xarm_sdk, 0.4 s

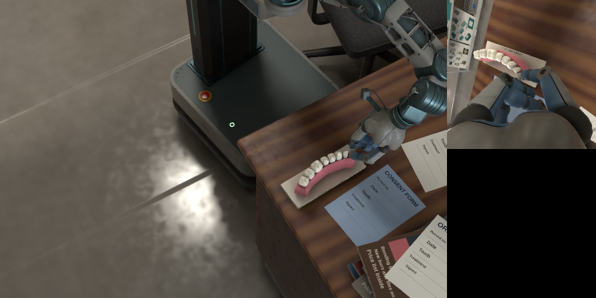R 606 -174 83, -30 -44 -85, 49 69 -53, 0, tips 0 22 128, 12 0 157, 0 -18 95, -13 0 158. Base. Camera 1132 -944 1737, -39 27 -88, 62 78 -3
arm.set_servo_cartesian([605.5, -174.0, 83.3, -147.9, 0.7, 144.9])
arm.set_gripper_position(0)
arm.move_thumb(0.0, 21.8, 127.9)
arm.move_index(11.7, 0.0, 157.4)
arm.move_middle(0.0, -18.2, 95.4)
arm.move_ring(-13.5, 0.0, 158.2)
base.move(0.0, 0.0, 0.0)

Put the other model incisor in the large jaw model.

arm.set_servo_cartesian([605.9, -173.8, 74.2, -148.1, 0.7, 145.0])
arm.move_thumb(0.0, 28.8, 120.8)
arm.move_index(2.8, 0.0, 152.6)
arm.move_middle(0.0, -22.8, 96.4)
arm.move_ring(-4.7, 0.0, 153.7)
